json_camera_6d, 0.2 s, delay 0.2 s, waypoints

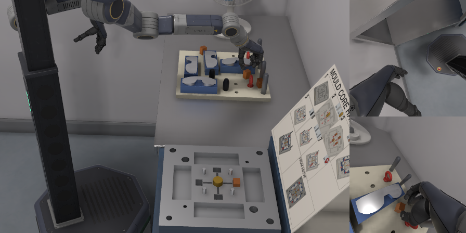R 288 -202 1896, -1 79 62, 88 -28 38, 30, tips 15 24 125, 24 69 125, 6 69 125, -10 41 66, -21 39 59. L -367 -299 2032, -68 65 34, -64 -30 -70, 96, tips 15 12 123, 21 -106 124, 4 -106 125, -13 -107 122, -28 -104 102. Base. Camera 1087, 1 -79 -62
{"right": {"position": [0.288, -0.202, 1.896], "rotation": [-0.467, -0.550, 0.692, 0.884, -0.279, 0.375], "gripper": 0.030, "thumb": [0.015, 0.024, 0.125], "index": [0.024, 0.069, 0.125], "middle": [0.006, 0.069, 0.125], "ring": [-0.010, 0.041, 0.066], "little": [-0.021, 0.039, 0.059]}, "left": {"position": [-0.367, -0.299, 2.032], "rotation": [0.357, 0.698, -0.620, -0.645, -0.296, -0.704], "gripper": 0.096, "thumb": [0.015, 0.012, 0.123], "index": [0.021, -0.106, 0.124], "middle": [0.004, -0.106, 0.125], "ring": [-0.013, -0.107, 0.122], "little": [-0.028, -0.104, 0.102]}, "base": [0.000, 0.000, 0.000]}

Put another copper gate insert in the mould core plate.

{"right": {"position": [0.287, -0.185, 1.909], "rotation": [-0.446, -0.555, 0.702, 0.895, -0.266, 0.358], "gripper": 0.030, "thumb": [0.015, 0.024, 0.125], "index": [0.024, 0.069, 0.126], "middle": [0.006, 0.069, 0.125], "ring": [-0.010, 0.041, 0.066], "little": [-0.021, 0.039, 0.059]}, "left": {"position": [-0.367, -0.299, 2.032], "rotation": [0.364, 0.689, -0.626, -0.649, -0.294, -0.701], "gripper": 0.096, "thumb": [0.015, 0.012, 0.123], "index": [0.021, -0.106, 0.124], "middle": [0.004, -0.106, 0.125], "ring": [-0.013, -0.107, 0.122], "little": [-0.028, -0.104, 0.102]}, "base": [0.001, 0.000, 0.001]}
